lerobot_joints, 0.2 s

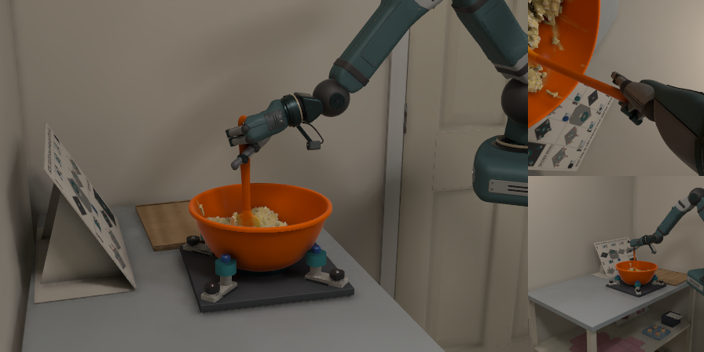R joints -37 30 110 -36 -77, 620 382 278, 94 -3 -33, 4 100 2, 0, tips 65 96 79, 23 45 56, 5 45 54. Torso joints 712. Base. Camera 28 1611 606, 36 -89 -28, -93 -38 0
{"j1.pos": -36.8, "j2.pos": 30.3, "j3.pos": 110.2, "j4.pos": -35.8, "j5.pos": -77.0, "grip.pos": 0, "thumb_x.pos": 64.8, "thumb_y.pos": 95.8, "thumb_z.pos": 79.2, "index_x.pos": 22.7, "index_y.pos": 45.4, "index_z.pos": 56.4, "middle_x.pos": 5.0, "middle_y.pos": 45.1, "middle_z.pos": 53.8, "t1.pos": 712.4, "forward.pos": 0.0, "left.pos": 0.0, "turn_left.pos": 0.0}

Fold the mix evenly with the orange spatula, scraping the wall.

{"j1.pos": -38.5, "j2.pos": 25.6, "j3.pos": 119.2, "j4.pos": -40.3, "j5.pos": -77.3, "grip.pos": 0, "thumb_x.pos": 63.9, "thumb_y.pos": 95.6, "thumb_z.pos": 79.7, "index_x.pos": 22.7, "index_y.pos": 47.0, "index_z.pos": 54.9, "middle_x.pos": 4.9, "middle_y.pos": 47.2, "middle_z.pos": 52.1, "t1.pos": 712.3, "forward.pos": 0.0, "left.pos": 0.0, "turn_left.pos": 0.0}
